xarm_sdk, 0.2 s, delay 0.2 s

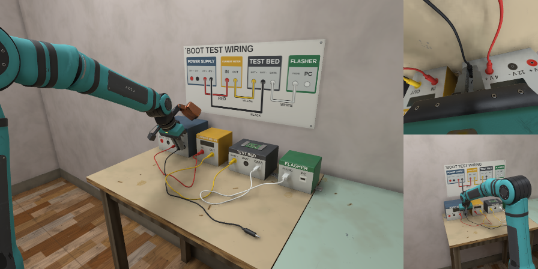R 777 107 57, 46 -2 -89, 3 100 0, 11. Camera 56 -534 439, 76 56 -33, 58 -81 -3
arm.set_servo_cartesian([776.8, 107.4, 57.4, -179.8, 27.3, 178.1])
arm.set_gripper_position(81)

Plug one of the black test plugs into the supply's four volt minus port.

arm.set_servo_cartesian([785.9, 107.6, 57.2, -180.0, 27.7, 178.2])
arm.set_gripper_position(4)
